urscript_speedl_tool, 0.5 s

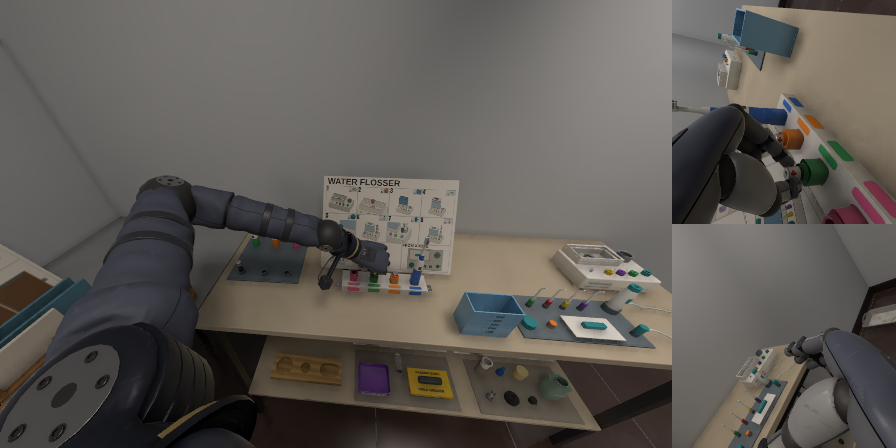R 550 274 -127, -14 21 97, 99 -3 15, 96, tips 15 -12 123, 21 106 124, 4 106 125, -13 107 122, -28 104 102. L 114 493 450, 20 85 49, -94 3 33, 2, tips 15 -34 124, 16 -58 126, 7 -45 63, -10 -43 56, -22 -42 51. Base. Head 36 36. Camera 564, 0 59 81, 100 0 0

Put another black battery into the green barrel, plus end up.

speedl(in_tool([0.000, 0.000, 0.000, 0.00, 0.00, 0.00]), a=5) # right
rq_move(0) # right
set_thumb([0.000, 0.000, 0.000]) # right
set_index([0.000, 0.000, 0.000]) # right
set_middle([0.000, 0.000, 0.000]) # right
set_ring([0.000, 0.000, 0.000]) # right
set_little([0.000, 0.000, 0.000]) # right
speedl(in_tool([0.004, 0.001, 0.007, 0.00, 0.00, 0.00]), a=5) # left
rq_move(255) # left
set_thumb([0.000, 0.000, 0.000]) # left
set_index([0.000, 0.000, 0.000]) # left
set_middle([0.000, 0.000, 0.000]) # left
set_ring([0.000, 0.000, 0.000]) # left
set_little([0.000, 0.000, 0.000]) # left
set_base([0.000, 0.000, 0.000])
set_head([0.00, 0.00])
